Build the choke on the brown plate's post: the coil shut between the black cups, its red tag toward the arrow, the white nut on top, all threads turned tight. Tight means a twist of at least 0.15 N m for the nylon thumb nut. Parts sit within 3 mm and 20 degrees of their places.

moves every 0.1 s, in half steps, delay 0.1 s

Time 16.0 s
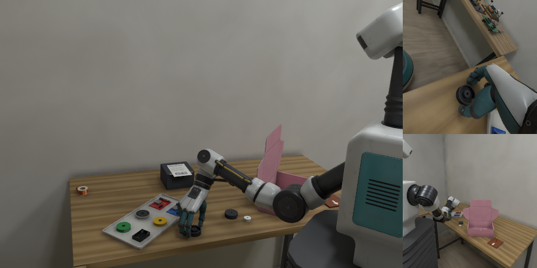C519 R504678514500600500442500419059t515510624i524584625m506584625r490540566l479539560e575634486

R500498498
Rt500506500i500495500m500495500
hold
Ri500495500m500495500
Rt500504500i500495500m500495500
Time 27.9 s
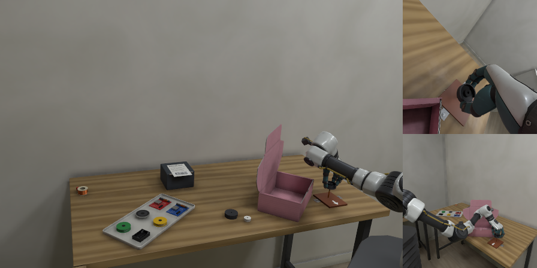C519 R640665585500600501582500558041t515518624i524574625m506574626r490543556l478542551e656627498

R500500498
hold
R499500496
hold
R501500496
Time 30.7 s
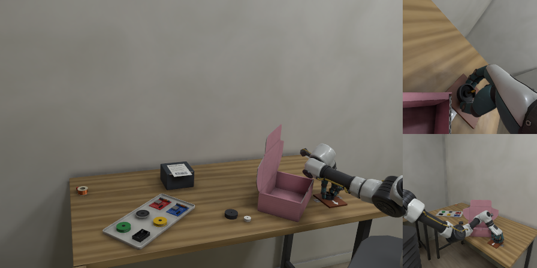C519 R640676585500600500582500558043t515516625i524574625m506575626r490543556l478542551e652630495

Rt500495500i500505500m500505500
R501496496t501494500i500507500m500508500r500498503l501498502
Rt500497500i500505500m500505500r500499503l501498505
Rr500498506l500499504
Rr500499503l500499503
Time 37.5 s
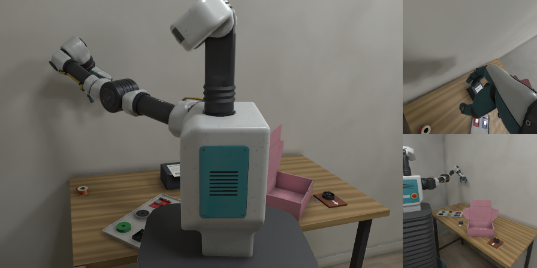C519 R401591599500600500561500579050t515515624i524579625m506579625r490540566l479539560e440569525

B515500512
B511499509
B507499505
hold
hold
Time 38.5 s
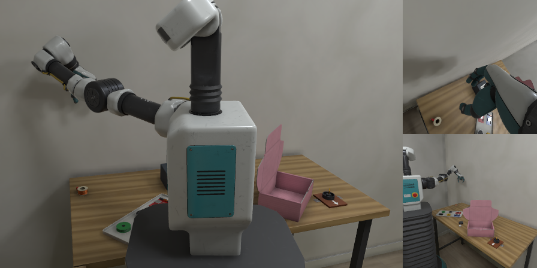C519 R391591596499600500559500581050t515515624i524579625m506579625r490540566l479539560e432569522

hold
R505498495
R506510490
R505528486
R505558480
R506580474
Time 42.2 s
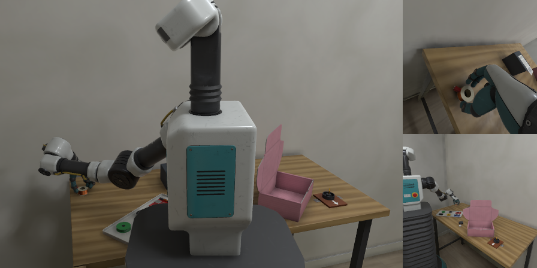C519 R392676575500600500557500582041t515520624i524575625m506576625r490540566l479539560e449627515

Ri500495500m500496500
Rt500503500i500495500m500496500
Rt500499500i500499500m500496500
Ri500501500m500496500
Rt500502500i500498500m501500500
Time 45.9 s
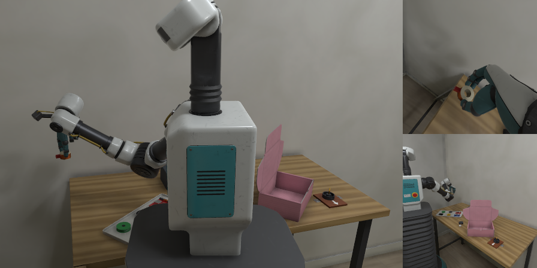C519 R381632563500600500447500585033t516522624i524570625m507571625r490543556l478541551e464623532

R485458479500460500500
R487460479500458502500
R487460480500458502500
R487460480500458500500
R485458481500460500500
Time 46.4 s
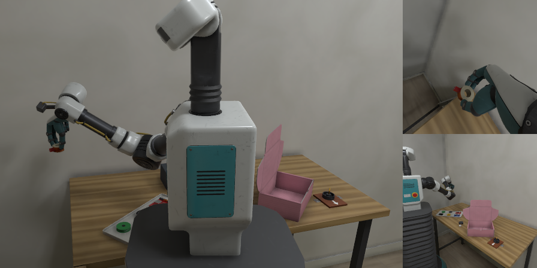C519 R377623558500600500421500561033t516522624i524570625m507571625r490543556l478541551e464618537

R485460481500460500500
R487460480498460500500
R487460479498458500500
R487460479500458502500
R485460481500458502500
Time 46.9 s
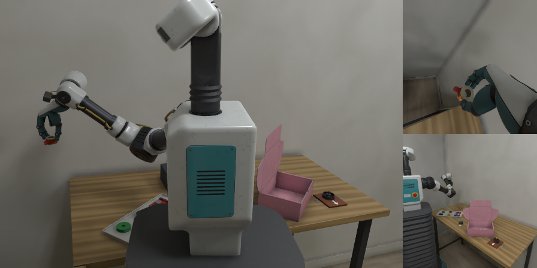C519 R373614554500600500405501530033t516522624i524570625m507571625r490543556l478541551e461612538

R485460481500458500500
R485460479500460500500
R487460479500460500500
R487460479500460500500
R487460480500458500500
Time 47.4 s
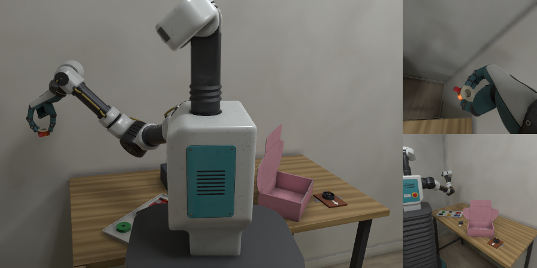C519 R369606549500600500400500495033t516522624i524570625m507571625r490543556l478541551e452606535

R487462480499458502500
R487460480500458502500
R487460480500460500500
R487460479500460500500
R487460479500460500500
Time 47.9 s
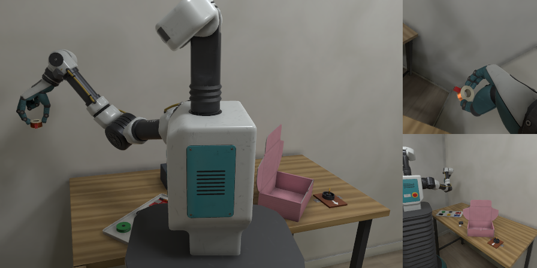C519 R365597545500600500408500461033t516522624i524570625m507571625r490543556l478541551e441597529

R487460479500458500500
R487460480500458500500
R489462480500460500500
R489462480500462502500
R489464482502464501500
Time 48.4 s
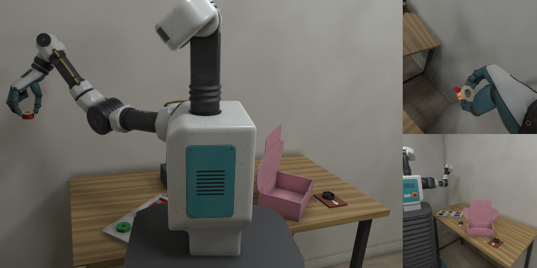C519 R361588541500600499427500432033t516522624i524570625m507571625r490543556l478541551e431580521

R492470485502472501500
R497480488502482500500
R502488491500492500500
hold
R505496497
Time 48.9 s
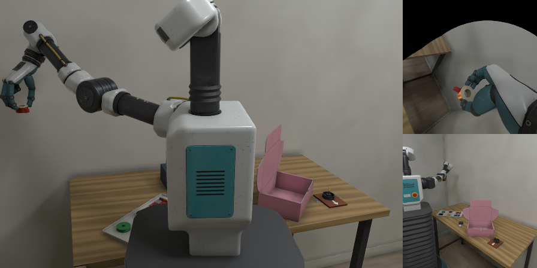C519 R359584539500600500440500420033t516522624i524570625m507571625r490543556l478541551e429567517

hold
hold
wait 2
R505498495500498500500
Rt500511498m499495499
R505496495
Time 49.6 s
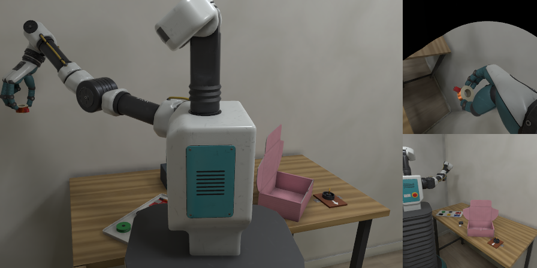C519 R359584539500600500441500419033t516522624i524570625m507571625r490543556l478541551e429567516

hold
hold
B499500500
B496499498
R507496496 B492497495
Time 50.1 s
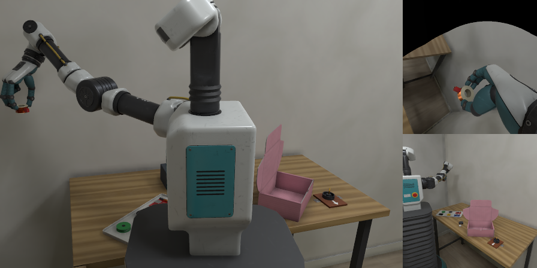C519 R359584539500600500441500419033t515522624i524570625m506570625r490543556l478541551e429567517

B487495492
B482494490
B477493487
B472492485
B468490482
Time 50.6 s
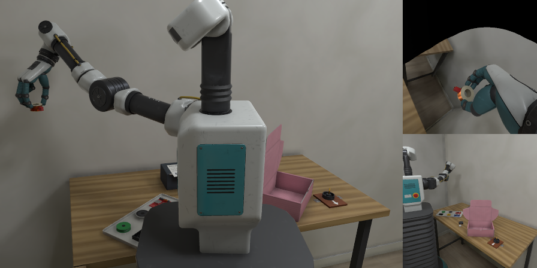C519 R372584548500600500438500422033t515522624i524570625m506570625r490543556l478541551e443567524

B465489480
B461488478
B457487476
B453486474
B450485472
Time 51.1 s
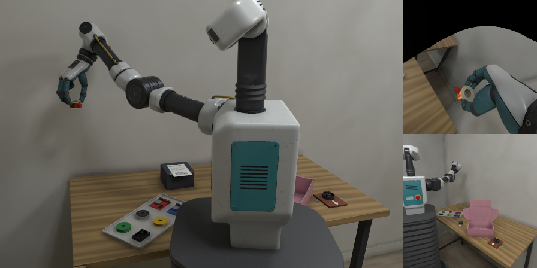C519 R402584565500600500432500427033t515522624i524570625m506570625r490543556l478541551e473567537

B447484470
B445484469
B443484468
B441483467
B440482466
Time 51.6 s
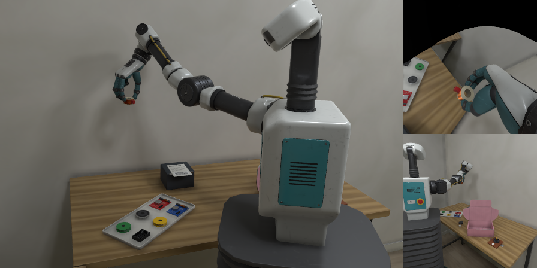C519 R448584586500600500424500435033t515522624i524570625m506570625r490543556l478541551e515567550

B438482465
B438482465
B437481465
B437481465
B437482465
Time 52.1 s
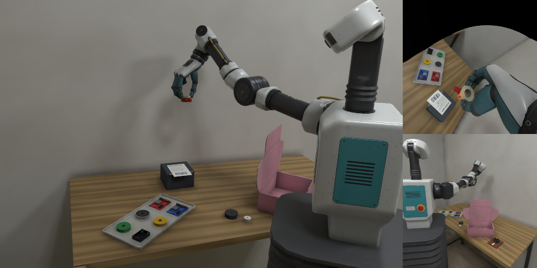C519 R501584603500600500416500445033t515522624i524570625m506570625r490543556l478541551e563567559

B437482465
B439482465
B441483467
B443484468
B445484469
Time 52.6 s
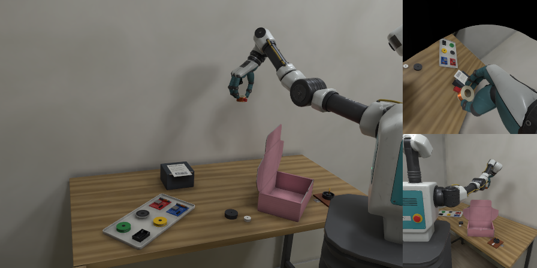C519 R556584613500600500410500457033t515522624i524570625m506570625r490543556l478541551e611567561

B449484471
B450485472
B453486474
B457487476
B461488478
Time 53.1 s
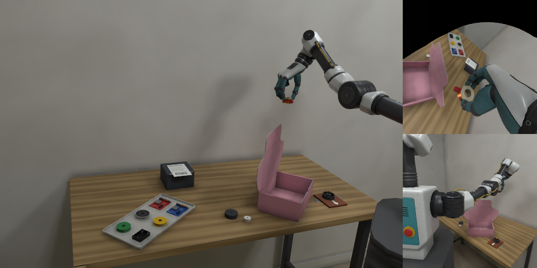C519 R601584616500600500406500466033t515522624i524570625m506570625r490543556l478541551e649567559

B465489480
B469490482
B473492485
B478493487
B482494490
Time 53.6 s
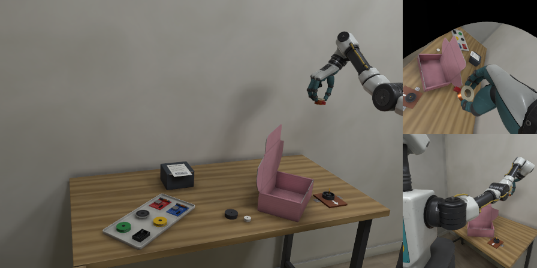C519 R630584616500600500404500473033t515522624i524570625m506570625r490543556l478541551e673567555

B487496493
B491498495
hold
hold
hold
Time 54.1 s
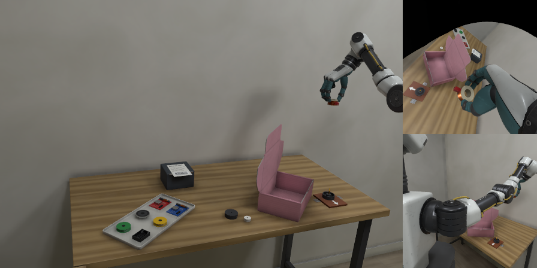C519 R639584615500600500403500475033t515522624i524570625m506570625r490543556l478541551e678567554

hold
hold
hold
hold
hold
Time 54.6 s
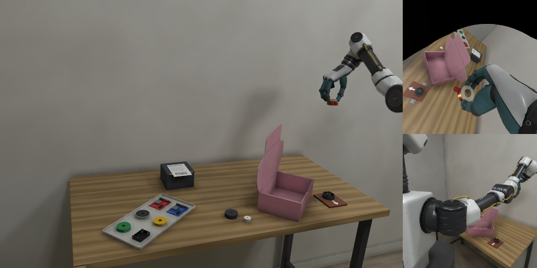C519 R639584615500600500403500475033t515522624i524570625m506570625r490543556l478541551e678567554

hold
R496508493
R494518491
R496518491
hold
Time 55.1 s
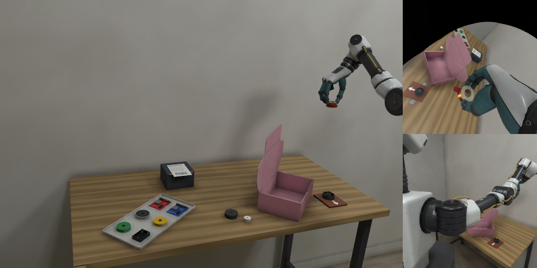C519 R638587615500600500403500475033t515522624i524570625m506570625r490543556l478541551e678571555

Rm500495498
hold
hold
R502506493504506507500
R503516489509510512500
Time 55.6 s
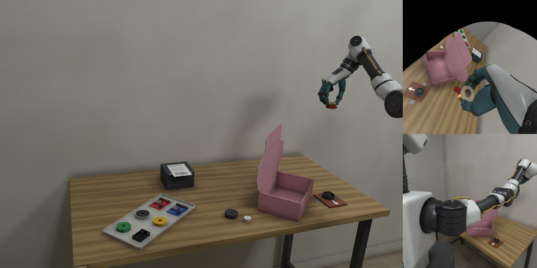C519 R637587614498600500403499476033t515522624i524570625m506570625r490543556l478541551e679574555

R506524484512510514500
R506536474512510514500
R506558466512510516500
R506580455510508514500
R505594452506504509500
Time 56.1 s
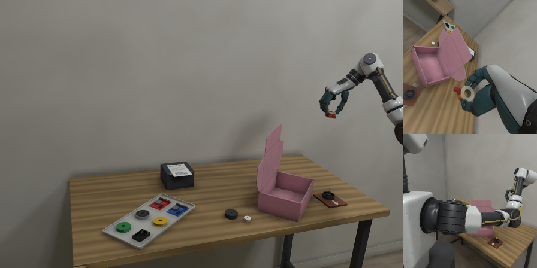C519 R638600609488599511402489484033t515522624i524570625m506570625r490543556l478541551e699601555

R502602448
R500608451497496497500
R501606452492494494500
R500608451491492490500
R502608450491492490500
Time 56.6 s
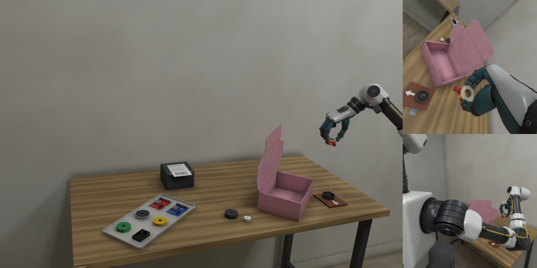C519 R639627597490599508402492482033t515522624i524570625m506570625r490543556l478541551e715616549

R503606452491490488500
R503604454491490488500
R501600454491490490500
R501586461494492491500
R501562471497496495500
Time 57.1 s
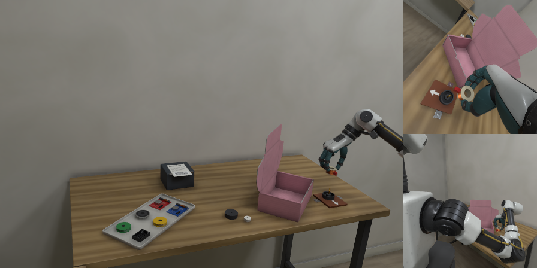C519 R639652587498600501403499474033t515522624i524570625m506570625r490543556l478541551e716627541

R502536481499498496500
R502514489
hold
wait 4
R498494500
R499494502
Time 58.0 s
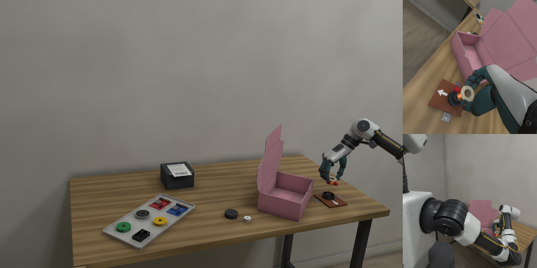C519 R640657584500600500404500473033t515522624i524570625m506570625r490543556l478541551e715630539

hold
R501496498
Rt502510498m501495498
hold
R499510496
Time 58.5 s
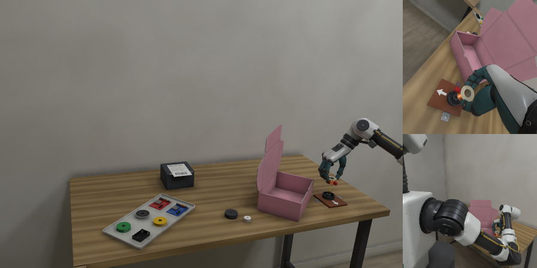C519 R639657585500600500404500473033t515522624i524570625m506570625r490543556l478541551e715630539

R499530496
R501540496
R501536496
R501528496
R499522496
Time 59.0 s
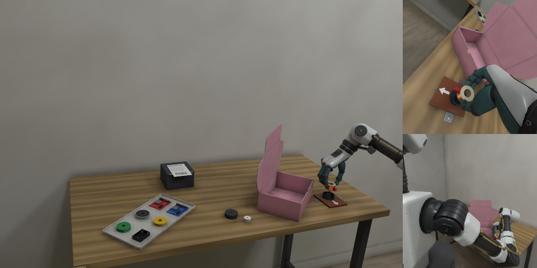C519 R639665585500600500404500473033t516522624i524570625m507570624r490543556l478541551e715632536

R500516498
R500512498
R500508498
R500504498
R500502498
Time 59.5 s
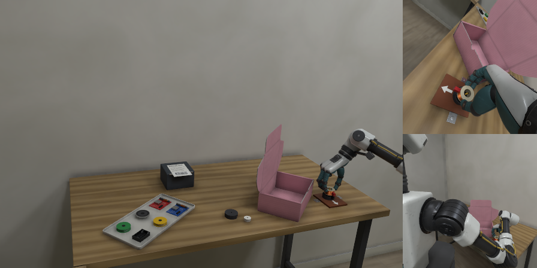C519 R639669585500600500404500473033t516522624i524570625m507570624r490543556l478541551e714634535

R499500496
R501498496
R503498495
hold
R504496499
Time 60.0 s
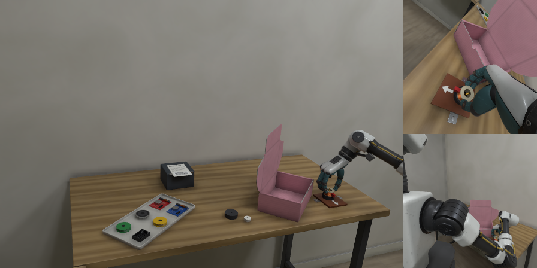C519 R639670584500600500404500473033t516522624i524570625m507570624r490543556l478541551e714634535

R502496500
R500498500
R498498499
hold
R499498496t500511498i499494499
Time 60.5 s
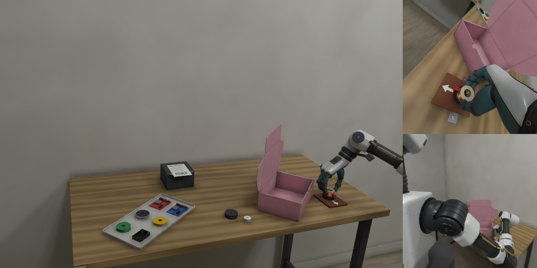C519 R639671585500600500404500473033t516522624i524570625m507570624r490543556l478541551e714634535

hold
hold
hold
R501498498
R501500496500502500500
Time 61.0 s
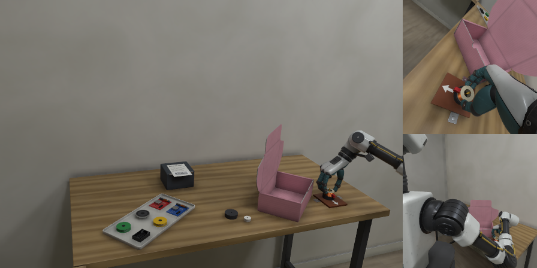C519 R639671585500600500404500473033t515522624i524570626m507570624r490543556l478541551e714634535

R501502496
R499502496
R501502498
R501502498
hold
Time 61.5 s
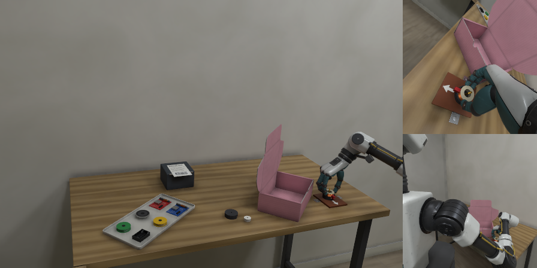C519 R639672585500600500403500474033t515522624i524570626m507570624r490543556l478541551e714634534

hold
hold
Rt501508499i499495499m500497499
Rt500503500i500498500m500499500
Rt500499500i500501500m500501500
Rt500497500i500503500m500503500
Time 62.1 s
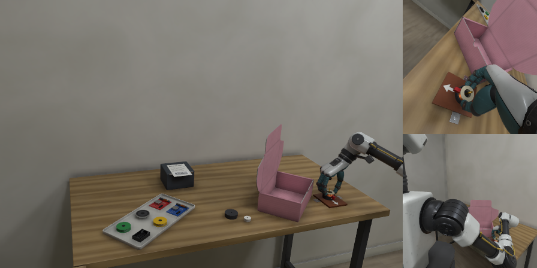C519 R640673585500600500403500474034t515521624i524570626m507571625r490543556l478541551e714634534

Rt500495500i500505500m500505500
Rt500494500i500508500m500506500r500498504l500499504
Rt500497500i500505500r500499503l500499503
Rr500498507l501498506
Rr500499504l501500503
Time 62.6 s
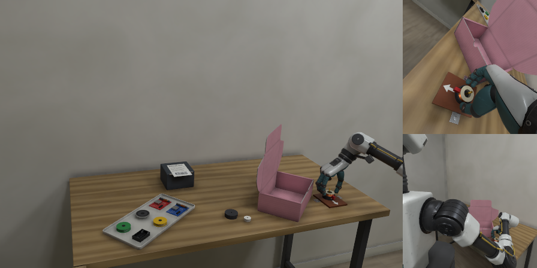C519 R640673585500600500403500474047t515516624i524577626m507577625r490542559l478540554e714634534

Rr500500504l500500503
Rr500500502l500500502
Rr500500502
Rm500500501r500500502
Rr500500502l501500501
R500492498t500494500i500506500m500506500r500499501
R500484498r500499501
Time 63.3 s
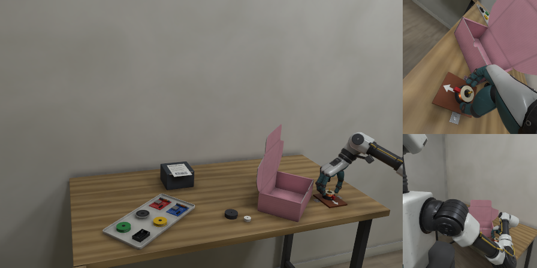C519 R640673585500600500403500474047t515516624i524578626m507578626r490541565l478540559e714634534

R500466498
R501444496l500499501
R503420495
R508400492
R514388488
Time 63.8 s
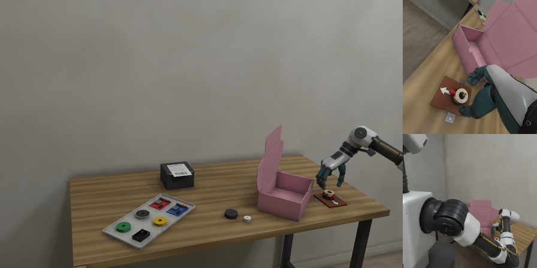C519 R640661584500600500403500474059t515510624i524583626m507584625r490540566l478539560e717630539

R519384485
R521386483
R521386483
R520384481
R522386480
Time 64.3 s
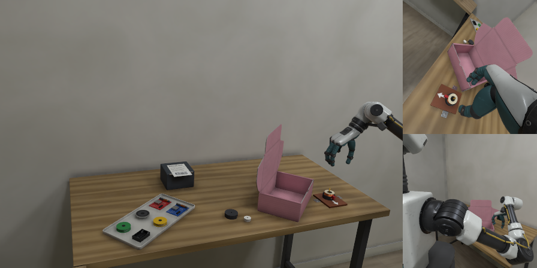C519 R644633581500600501403500474059t515510624i524583626m507584625r490540566l478539560e725616547

R521388483
R521394483
R517414486
R512436489
R506460492
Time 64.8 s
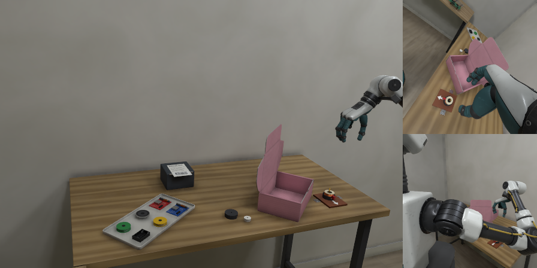C519 R649609578500600500403500474059t515510624i524583626m507584625r490540566l478539560e729603553

hold
hold
hold
hold
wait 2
R498498499
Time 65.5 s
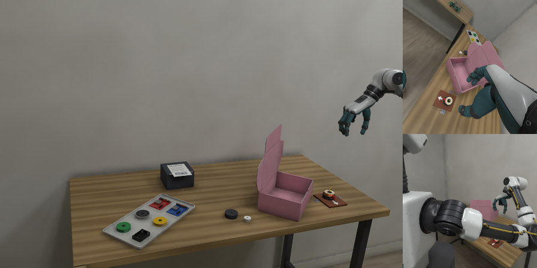C519 R650606577500600500403500474059t515510624i524583626m507584625r490540566l478539560e729603553

hold
hold
hold
hold
B502503499
B505509496
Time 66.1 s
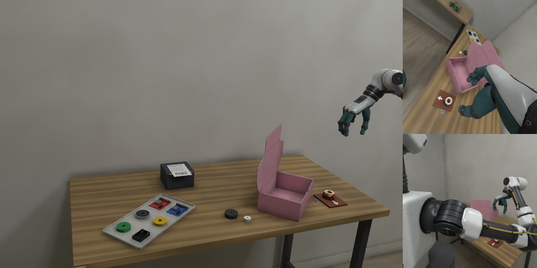C519 R650606577500600500403500474059t515510624i524583626m507584625r490540566l478539560e728603553

R497496495 B509517493
B512524491
B516530489
B519536486
B522542483
